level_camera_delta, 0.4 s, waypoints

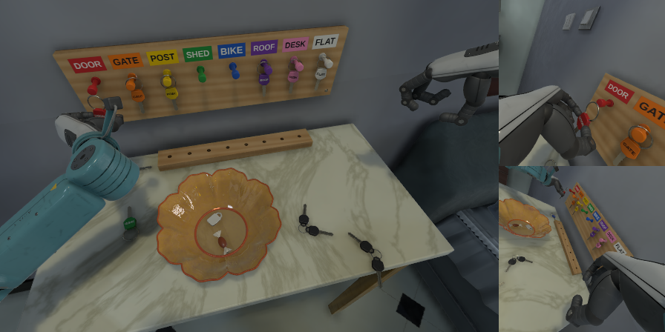R 317 266 349, 0 100 0, -76 0 65, 20, tips 17 22 106, 17 72 108, 6 43 74. L -306 308 409, 1 36 93, 100 8 -4, 12, tips 17 -28 107, 17 -65 107, 6 -44 68. Base. Head -13 49. Camera 504, 0 75 66, 100 0 0

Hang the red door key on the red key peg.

R500499500t500500500i500500500m500500500 L494490510513493492498t500499499i500503499m500500500 B500500500
